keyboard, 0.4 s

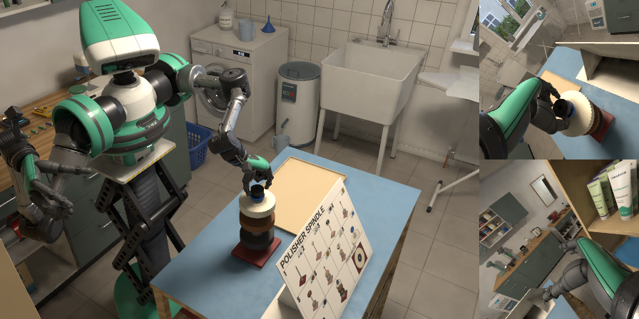R -359 558 684, 95 32 -3, -4 3 -100, 96, tips 15 -12 123, 21 106 124, 4 106 125, -13 107 122, -28 104 102. L 42 806 972, 0 100 0, -88 0 -47, 31, tips 15 -15 124, 15 -79 126, 6 -44 74, -10 -40 66, -21 -39 59. Base. Camera 1076, -1 58 81, 100 2 0

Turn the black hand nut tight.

L> f1 w1 e5 x7 thumb -1 0 0 index 0 8 0
